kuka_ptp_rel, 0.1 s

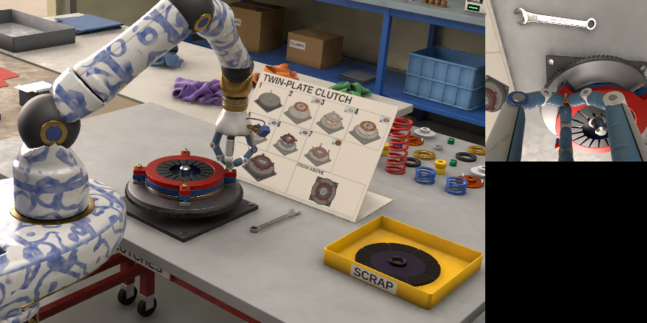R joints 27 48 38 92 -35 52 -130, 568 -9 113, -1 1 -100, -90 44 1, 8, tips 0 -12 132, 10 6 131, -11 6 131. Torso joints 594. Base. Camera -734 -1134 822, 71 60 -37, 66 -75 6

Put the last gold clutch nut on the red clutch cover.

PTP_REL {A1 -0.04, A2 0.16, A3 -0.13, A4 0.15, A5 -0.14, A6 -0.30, A7 0.11}
GRIP(0.0)
